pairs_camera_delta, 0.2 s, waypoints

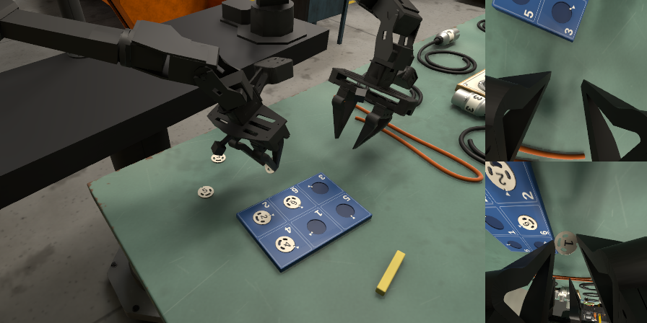R 44 -1 592, 45 61 65, -62 -32 72, 27. L 191 -43 636, -26 86 44, -63 -50 59, 38. Camera 444, -2 -75 -66

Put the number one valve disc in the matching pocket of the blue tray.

R: position x=+10 y=+13 z=-12 rotation rx=-12.8 ry=-10.8 rz=-14.0 grip=-3 | L: position x=+0 y=+0 z=+0 rotation rx=+0.0 ry=+0.0 rz=+0.0 grip=+1
